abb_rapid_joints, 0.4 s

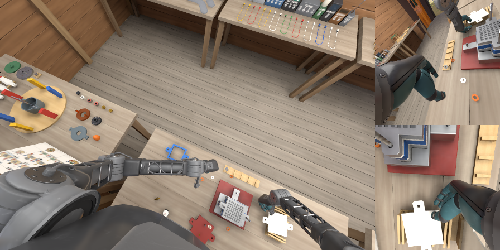R joints 42 52 -113 65 73 -43 -28, 226 -519 40, -49 -67 -56, 21 53 -82, 20, tips 15 29 124, 21 64 125, 4 64 125, -13 65 121. L joints 6 17 -66 94 3 -45 16, 289 -86 135, 0 0 -100, -59 81 0, 29, tips 15 -16 124, 15 -78 125, 6 -44 74, -10 -41 66. Torso joints 738. Base. Camera 208 24 994, 30 15 -94, 44 -90 0
T_ROB_R: MoveAbsJ [41.8,51.9,-112.6,64.9,73.0,-43.3,-27.7], vmax, fine, tool0;
T_ROB_R: g_MoveTo 20.5;
T_ROB_R: Set_thumb [14.9,28.8,124.4];
T_ROB_R: Set_index [21.3,64.3,125.4];
T_ROB_R: Set_middle [4.4,64.3,125.3];
T_ROB_R: Set_ring [-12.7,65.3,121.2];
T_ROB_L: MoveAbsJ [6.4,16.8,-66.4,93.6,3.0,-44.7,15.6], vmax, fine, tool0;
T_ROB_L: g_MoveTo 29.2;
T_ROB_L: Set_thumb [15.0,-16.3,124.3];
T_ROB_L: Set_index [15.2,-77.5,125.3];
T_ROB_L: Set_middle [6.4,-43.6,73.9];
T_ROB_L: Set_ring [-9.9,-40.6,65.9];
Set_torso [737.7];
Set_base [0.0,0.0,0.0];

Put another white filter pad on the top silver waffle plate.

T_ROB_R: MoveAbsJ [40.9,53.2,-112.4,64.4,73.4,-41.9,-29.3], vmax, fine, tool0;
T_ROB_R: g_MoveTo 20.2;
T_ROB_R: Set_thumb [14.8,29.2,124.6];
T_ROB_R: Set_index [21.3,64.5,125.9];
T_ROB_R: Set_middle [4.4,64.2,125.5];
T_ROB_L: Set_thumb [14.7,-15.8,124.3];
T_ROB_L: Set_index [15.2,-77.3,125.3];
T_ROB_L: Set_middle [6.4,-43.1,73.7];
T_ROB_L: Set_ring [-9.9,-40.6,66.0];
